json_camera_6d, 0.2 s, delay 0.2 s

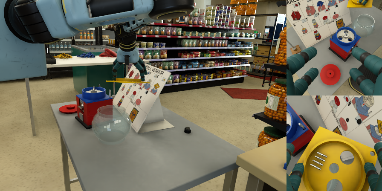R -58 -86 858, -1 68 74, 100 3 -2, 112, tips 19 -67 130, 19 67 130, -19 57 133, -19 -58 133. L -439 -286 1026, 73 69 5, -21 29 -93, 51, tips 19 33 131, 19 -33 131, -19 -33 131, -19 33 131. Base. Camera 432, 3 -95 -30
{"right": {"position": [-0.058, -0.086, 0.858], "rotation": [0.037, -0.736, 0.676, 0.999, 0.033, -0.019], "gripper": 0.112, "thumb": [0.019, -0.067, 0.130], "index": [0.019, 0.067, 0.130], "middle": [-0.019, 0.057, 0.133], "ring": [-0.019, -0.058, 0.133]}, "left": {"position": [-0.439, -0.286, 1.026], "rotation": [0.655, -0.667, -0.355, -0.214, 0.287, -0.934], "gripper": 0.051, "thumb": [0.019, 0.033, 0.131], "index": [0.019, -0.033, 0.131], "middle": [-0.019, -0.033, 0.131], "ring": [-0.019, 0.033, 0.131]}, "base": [0.000, 0.000, 0.000]}

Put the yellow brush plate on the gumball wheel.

{"right": {"position": [-0.178, -0.109, 0.928], "rotation": [-0.493, -0.766, 0.413, 0.767, -0.158, 0.622], "gripper": 0.112, "thumb": [0.019, -0.067, 0.130], "index": [0.019, 0.067, 0.130], "middle": [-0.019, 0.040, 0.136], "ring": [-0.019, -0.040, 0.136]}, "left": {"position": [-0.439, -0.286, 1.026], "rotation": [0.654, -0.668, -0.355, -0.214, 0.287, -0.934], "gripper": 0.051, "thumb": [0.019, 0.033, 0.131], "index": [0.019, -0.034, 0.131], "middle": [-0.019, -0.034, 0.131], "ring": [-0.019, 0.033, 0.131]}, "base": [0.000, 0.000, 0.000]}
